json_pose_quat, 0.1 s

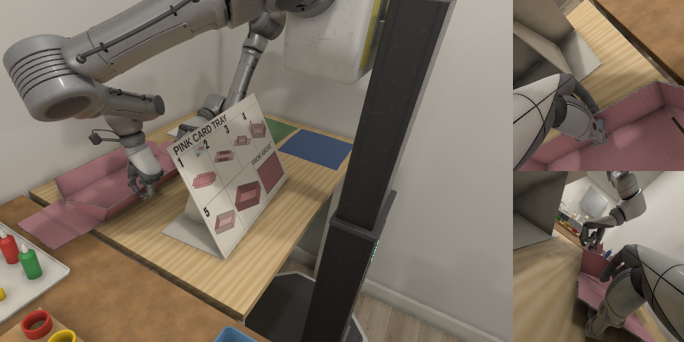R 493 16 27, -1 53 -85, -1 85 53, 30, tips 14 19 123, 17 82 124, 7 47 80, -11 43 71. L 443 272 40, 32 2 -95, 95 5 32, 0, tips 19 -44 122, 20 -59 124, 7 -49 68, -11 -46 61. Base. Camera -196 785 630, 40 -74 -54, -86 -51 7
{"right": {"position": [0.493, 0.016, 0.027], "rotation": [0.002, 0.007, -0.961, -0.276], "gripper": 0.030, "thumb": [0.014, 0.019, 0.123], "index": [0.017, 0.082, 0.124], "middle": [0.007, 0.047, 0.080], "ring": [-0.011, 0.043, 0.071]}, "left": {"position": [0.443, 0.272, 0.040], "rotation": [0.112, 0.679, 0.715, 0.119], "gripper": 0.000, "thumb": [0.019, -0.044, 0.122], "index": [0.020, -0.059, 0.124], "middle": [0.007, -0.049, 0.068], "ring": [-0.011, -0.046, 0.061]}, "base": [0.000, 0.000, 0.000]}

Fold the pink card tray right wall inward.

{"right": {"position": [0.494, 0.016, 0.027], "gripper": 0.029, "thumb": [0.014, 0.020, 0.122], "index": [0.016, 0.083, 0.124]}, "left": {"position": [0.442, 0.272, 0.039], "rotation": [0.112, 0.680, 0.715, 0.119], "thumb": [0.019, -0.053, 0.118], "index": [0.021, -0.051, 0.120], "ring": [-0.011, -0.045, 0.061]}}
